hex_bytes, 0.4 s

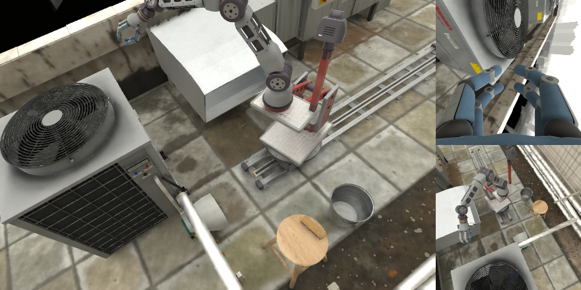R -580 678 1165, -83 53 -17, -52 -85 -11, 20, tips 18 -18 147, 18 18 146, -18 18 146, -18 -17 146. Base. Camera 2033, -11 82 56, 99 14 0

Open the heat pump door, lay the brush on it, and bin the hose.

80867B8F8800800800D7B800800800800800800800800800800800800800800800
